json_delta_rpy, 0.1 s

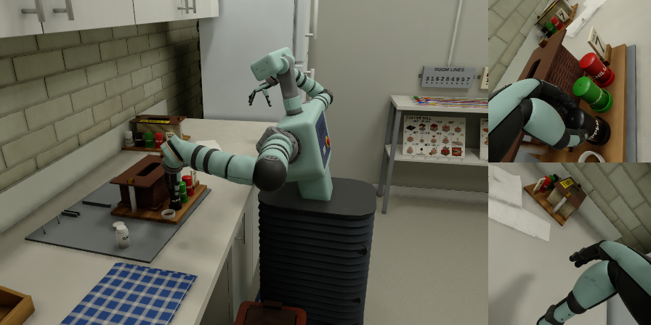R 326 -392 193, 0 0 -100, 100 0 0, 81, tips 13 -10 103, 18 89 104, 3 90 105. L 401 402 90, 1 -3 -100, -73 69 -3, 28, tips 13 -20 104, 20 -60 105, 5 -60 105. Base. Camera -150 1392 640, 28 -88 -38, -95 -30 -1

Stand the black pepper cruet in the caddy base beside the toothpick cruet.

{"left": {"position": {"x": 0.2, "y": 0.7, "z": 0.4}, "grip": 0.17, "thumb": {"thumb_x": -1.0, "thumb_y": 3.9, "thumb_z": 2.0}, "index": {"index_x": 0.8, "index_y": -1.8, "index_z": 0.7}, "middle": {"middle_x": 0.0, "middle_y": -2.6, "middle_z": 1.0}}}
